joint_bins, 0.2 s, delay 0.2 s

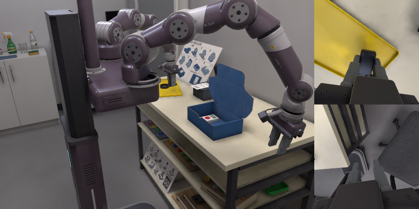R joints 44 64 -1 84 14 43 -52, 410 -471 142, 0 21 -98, -4 -98 -21, 30. L joints 33 73 18 45 2 40 -30, 511 473 63, 5 1 -100, 7 -100 -1, 31. Torso joints 791. Base. Camera -246 -1017 635, 37 84 -39, 91 -41 -4

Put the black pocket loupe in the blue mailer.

128 128 128 128 128 128 128 82 128 128 128 128 128 128 128 78 128 128 128 128
